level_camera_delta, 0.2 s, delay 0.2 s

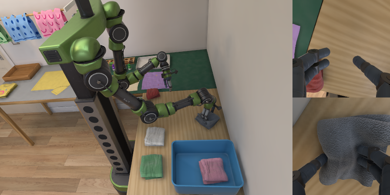R 256 1032 900, 0 100 -1, -74 0 -68, 53, tips 0 -34 146, 12 36 146, -12 36 147. L 12 952 1144, 2 100 -7, 24 -7 -97, 42, tips 0 30 145, 12 -29 147, -12 -29 147. Base. Camera 1062, -11 66 74, 99 17 0

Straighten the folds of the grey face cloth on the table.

R500500500500500500519t500491500i500511500m500511500 L500500500500500500501t500501500i500499500m500500500 B500500500
